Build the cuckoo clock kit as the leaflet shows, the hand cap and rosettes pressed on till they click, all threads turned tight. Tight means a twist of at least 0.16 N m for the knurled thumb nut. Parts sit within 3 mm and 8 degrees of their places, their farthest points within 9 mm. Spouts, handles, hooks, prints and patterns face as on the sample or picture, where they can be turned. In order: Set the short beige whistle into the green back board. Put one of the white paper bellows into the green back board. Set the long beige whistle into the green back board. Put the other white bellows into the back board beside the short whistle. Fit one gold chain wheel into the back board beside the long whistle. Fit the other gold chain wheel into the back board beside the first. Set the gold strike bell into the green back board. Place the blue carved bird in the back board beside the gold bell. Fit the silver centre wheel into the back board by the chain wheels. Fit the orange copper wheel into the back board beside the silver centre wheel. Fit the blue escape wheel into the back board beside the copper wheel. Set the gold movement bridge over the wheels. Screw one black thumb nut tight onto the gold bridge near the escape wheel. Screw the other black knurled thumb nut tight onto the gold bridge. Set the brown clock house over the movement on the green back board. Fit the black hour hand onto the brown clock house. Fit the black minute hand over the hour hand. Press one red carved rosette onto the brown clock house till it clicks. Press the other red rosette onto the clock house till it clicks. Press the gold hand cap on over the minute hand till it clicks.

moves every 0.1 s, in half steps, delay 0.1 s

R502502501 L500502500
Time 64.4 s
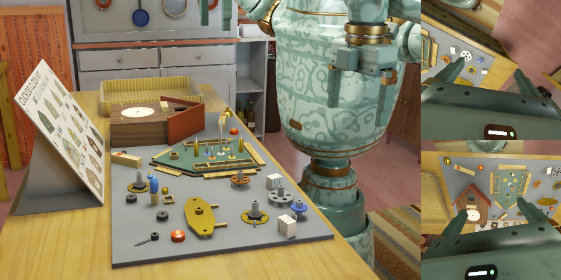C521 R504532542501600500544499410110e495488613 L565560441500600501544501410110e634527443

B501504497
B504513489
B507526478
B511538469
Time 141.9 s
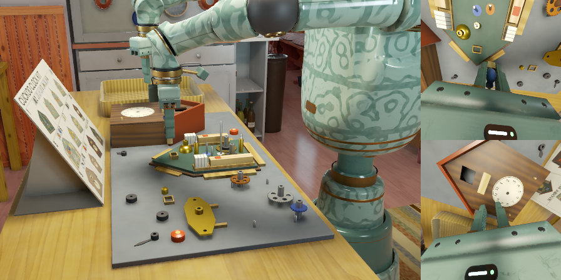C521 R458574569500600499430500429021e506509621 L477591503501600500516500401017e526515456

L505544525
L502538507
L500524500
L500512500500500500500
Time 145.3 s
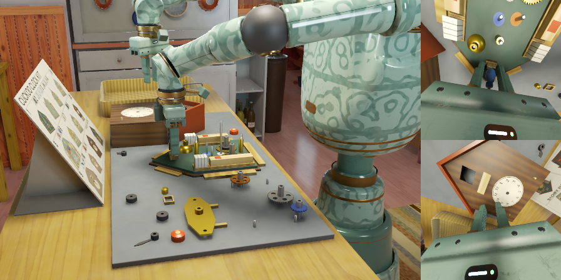C521 R458573569500600499430500429021e506509621 L478603508501600501521500402028e526523460

L501420498e499440483
L507402495500502500500e501428477
L529410478500510500500e510430451
L553432456500518500500
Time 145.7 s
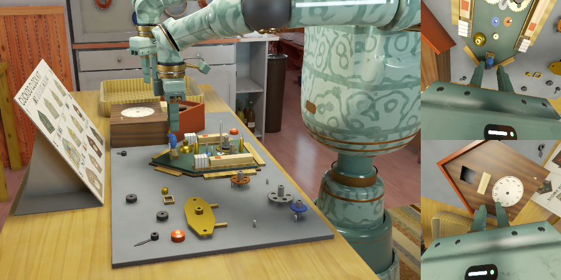C521 R458574569500600499430500429021e506509621 L480585507500600500518500402028e526510454

L572466437501524498500
L582494428500528497500
L587510422498528499500
L589512423498530499500
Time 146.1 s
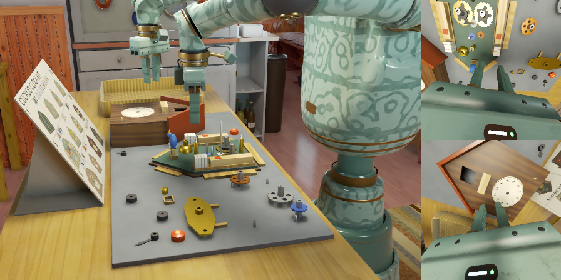C521 R458573569500600499430500429021e506509621 L496581492500600501500501400028e534505434

L589514423498530499500
L589514423498530499500
L589514423500530497500
L589514423500530497503
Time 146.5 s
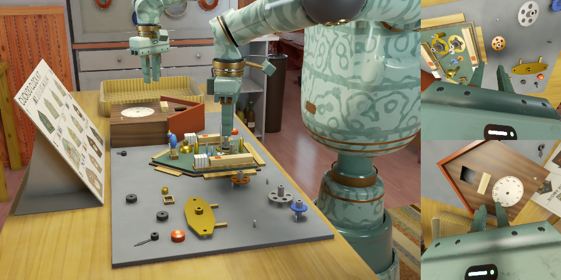C521 R458573569500600499430500429021e506509621 L515583476500600501478501402028e549506415

L589514423498528499500
L588518425498528499500
L578534433498526499500
L565552445498522499500
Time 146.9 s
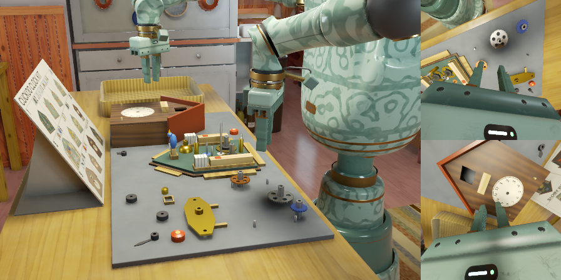C521 R458573569500600499430500429021e506509621 L532586461500600501459501409031e568511402

L540556466
L516546487498504499500
L504534498
L500524500
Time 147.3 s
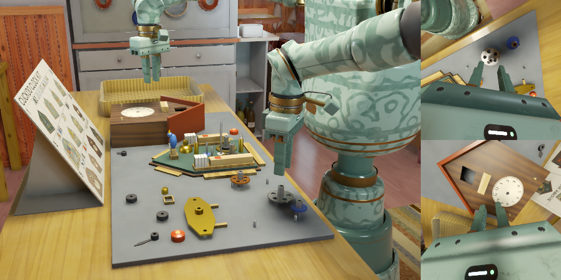C521 R458574569500600499430500429021e506509621 L537596457500600500454501411031e573516399

L500514500
hold
hold
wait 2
L502518501
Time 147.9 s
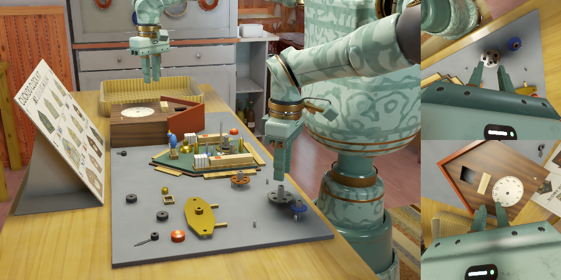C521 R458573569500600499430500429021e506509621 L537597457500600500454500411031e573517399

L502534501
L502540501
L500536500
L500528500
